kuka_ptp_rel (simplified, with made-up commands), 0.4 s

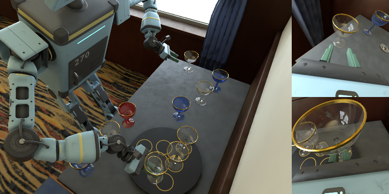R joints 84 48 -94 96 2 -40 -95, 629 -241 96, 83 14 -53, 17 -99 1, 12. L joints 22 89 -58 130 -20 -69 -54, 350 496 91, 72 44 -54, 53 -85 2, 44. Torso joints 450. Base. Camera 772 -543 920, -36 57 -74, 84 54 0

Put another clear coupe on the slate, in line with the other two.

R: PTP_REL {A1 -1.26, A2 -5.11, A3 0.40, A4 -8.13, A5 -1.06, A6 2.99, A7 0.61}
R: GRIP(7.7)
